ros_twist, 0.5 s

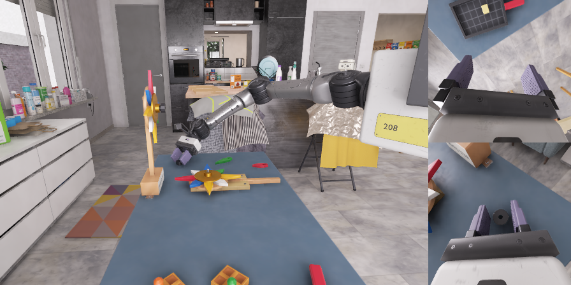R 484 -653 787, 76 30 -57, 37 -93 1, 42. L 488 235 1048, 10 -30 -95, -93 -37 2, 94. Base. Camera 857 248 1159, -49 -82 -30, -85 52 -1

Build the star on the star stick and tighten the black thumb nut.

right_twist: {linear: {x: 0.000, y: 0.007, z: 0.003}, angular: {x: 0.01, y: 0.00, z: 0.01}}
right_gripper: {position: 0.000}
left_twist: {linear: {x: 0.000, y: 0.000, z: 0.000}, angular: {x: 0.00, y: 0.00, z: 0.00}}
left_gripper: {position: 0.094}
cmd_vel: {linear: {x: 0.000, y: 0.000}, angular: {z: 0.000}}
